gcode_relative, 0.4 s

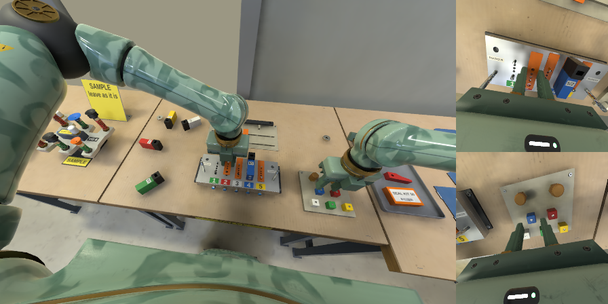R 371 -262 67, 0 0 -100, 0 -100 0, 34. L 416 42 68, 0 0 -100, -1 -100 0, 21. Base. Camera 156 9 497, 57 7 -82, 13 -99 0

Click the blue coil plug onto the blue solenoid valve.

T1 G91 G1 X0.8 Y0.5 Z-30.0 A0.0 B0.0 C-0.5 S34.3
T2 G91 G1 X0.4 Y-0.2 Z-14.5 A0.0 B0.0 C0.0 S0.0
